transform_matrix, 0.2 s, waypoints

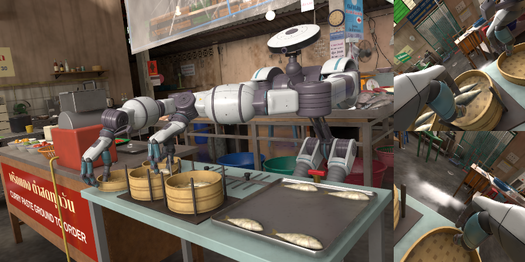R 1054 -364 43, 0 1 -100, 100 0 0, 18, tips 21 39 153, 30 77 154, 6 78 154. L 934 -119 92, 16 8 -98, -99 0 -16, 16, tips 22 -34 153, 23 -84 155, 9 -56 79. Base. Camera 1598 749 379, -69 -71 -15, -70 71 -11
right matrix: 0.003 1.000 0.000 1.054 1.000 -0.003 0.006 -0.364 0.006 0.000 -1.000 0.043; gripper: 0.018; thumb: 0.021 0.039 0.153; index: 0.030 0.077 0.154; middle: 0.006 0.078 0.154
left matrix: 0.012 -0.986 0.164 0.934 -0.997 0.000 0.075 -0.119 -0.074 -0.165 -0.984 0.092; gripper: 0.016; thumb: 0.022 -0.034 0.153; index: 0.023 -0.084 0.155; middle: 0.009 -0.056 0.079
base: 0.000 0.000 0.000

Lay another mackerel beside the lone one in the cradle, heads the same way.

right matrix: 0.004 1.000 0.000 1.054 1.000 -0.004 0.006 -0.364 0.006 0.000 -1.000 0.031
left matrix: 0.012 -0.986 0.166 0.934 -0.997 0.000 0.075 -0.119 -0.074 -0.166 -0.983 0.085; gripper: 0.001; thumb: 0.023 -0.045 0.150; index: 0.025 -0.073 0.152; middle: 0.009 -0.056 0.078
